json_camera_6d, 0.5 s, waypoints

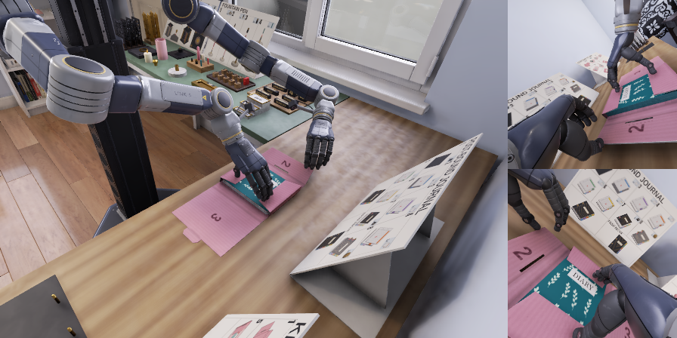R -4 39 795, -4 77 64, 78 42 -47, 96, tips 16 -8 122, 21 106 124, 4 106 126, -13 107 121, -28 105 102. L 165 -17 855, -17 97 15, 19 -12 97, 31, tips 15 -24 125, 21 -70 125, 4 -70 125, -12 -71 122, -28 -73 109. Base. Camera 1324, 5 -76 -64
{"right": {"position": [-0.004, 0.039, 0.795], "rotation": [0.627, -0.478, 0.615, 0.778, 0.420, -0.467], "gripper": 0.096, "thumb": [0.016, -0.008, 0.122], "index": [0.021, 0.106, 0.124], "middle": [0.004, 0.106, 0.126], "ring": [-0.013, 0.107, 0.121], "little": [-0.028, 0.105, 0.102]}, "left": {"position": [0.165, -0.017, 0.855], "rotation": [-0.967, -0.196, 0.164, 0.189, -0.119, 0.975], "gripper": 0.031, "thumb": [0.015, -0.024, 0.125], "index": [0.021, -0.070, 0.125], "middle": [0.004, -0.070, 0.125], "ring": [-0.012, -0.071, 0.122], "little": [-0.028, -0.073, 0.109]}, "base": [0.000, 0.000, 0.000]}

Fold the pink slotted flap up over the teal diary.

{"right": {"position": [-0.005, 0.041, 0.797], "rotation": [0.624, -0.482, 0.615, 0.781, 0.425, -0.459], "gripper": 0.096, "thumb": [0.015, -0.008, 0.122], "index": [0.021, 0.106, 0.124], "middle": [0.006, 0.106, 0.126], "ring": [-0.013, 0.107, 0.121], "little": [-0.028, 0.105, 0.102]}, "left": {"position": [0.162, -0.016, 0.854], "rotation": [-0.966, -0.202, 0.162, 0.188, -0.114, 0.975], "gripper": 0.016, "thumb": [0.018, -0.028, 0.123], "index": [0.021, -0.070, 0.125], "middle": [0.004, -0.070, 0.125], "ring": [-0.012, -0.071, 0.122], "little": [-0.028, -0.072, 0.110]}, "base": [0.000, 0.000, 0.000]}
